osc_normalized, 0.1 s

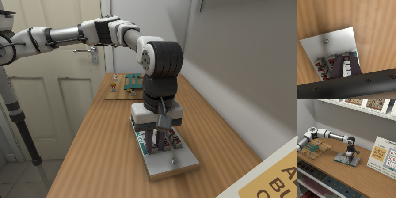R 676 -363 42, 0 0 -100, -100 -3 0, 17. Base. Camera 571 -640 329, 26 85 -45, 96 -26 5

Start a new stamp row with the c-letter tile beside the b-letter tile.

[0.000, 0.000, 0.000, 0.000, 0.000, 0.000, 0.51, 0.000, 0.000, 0.000]
